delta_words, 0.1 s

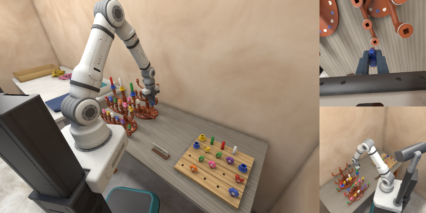R -90 509 866, 1 100 0, 82 -1 57, 14. Base. Camera 667, -4 53 85, 100 8 0

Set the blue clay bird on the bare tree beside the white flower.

R left 24 up 6 away 23 ccw 9 close 14 B500500500
